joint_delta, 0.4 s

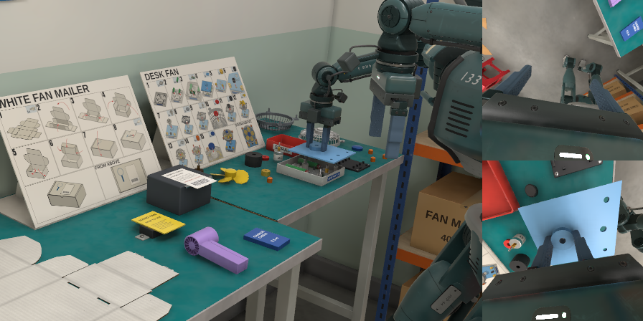R joints 83 100 -99 106 -94 75 -44, 302 -525 82, -1 -1 -100, -78 63 0, 38. L joints -18 125 42 122 -51 88 -130, 328 256 345, 0 0 -100, 0 -100 0, 110. Torso joints 398. Base. Camera 639 1371 679, -6 -94 -33, -100 4 8

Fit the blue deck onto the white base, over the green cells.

R493444506475500499531490 L501500500501500500500500 B500500500
